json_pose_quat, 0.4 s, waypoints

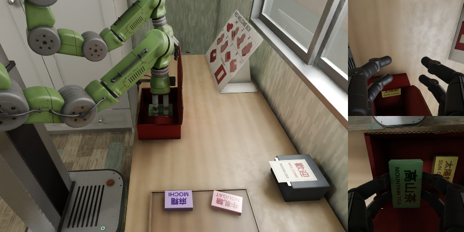R 450 41 99, 0 -1 -100, 3 100 -1, 47, tips 18 -31 147, 18 32 146, -18 32 146, -18 -31 146. L 492 345 159, 22 -8 -97, 97 -3 22, 50, tips 19 33 147, 18 -33 147, -18 -33 147, -18 33 147. Base. Camera 455 -647 646, 5 76 -65, 100 -6 0
{"right": {"position": [0.450, 0.041, 0.099], "rotation": [0.001, -0.014, -1.000, 0.007], "gripper": 0.047, "thumb": [0.018, -0.031, 0.147], "index": [0.018, 0.032, 0.146], "middle": [-0.018, 0.032, 0.146], "ring": [-0.018, -0.031, 0.146]}, "left": {"position": [0.492, 0.345, 0.159], "rotation": [0.104, 0.716, 0.688, 0.053], "gripper": 0.050, "thumb": [0.019, 0.033, 0.147], "index": [0.018, -0.033, 0.147], "middle": [-0.018, -0.033, 0.147], "ring": [-0.018, 0.033, 0.147]}, "base": [0.000, 0.000, 0.000]}

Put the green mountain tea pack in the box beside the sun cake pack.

{"right": {"position": [0.453, 0.057, 0.035], "rotation": [-0.001, -0.014, -1.000, 0.002], "gripper": 0.032, "thumb": [0.018, -0.021, 0.145], "index": [0.018, 0.018, 0.143], "middle": [-0.018, 0.018, 0.144], "ring": [-0.018, -0.018, 0.143]}, "left": {"position": [0.492, 0.344, 0.159], "gripper": 0.051}}
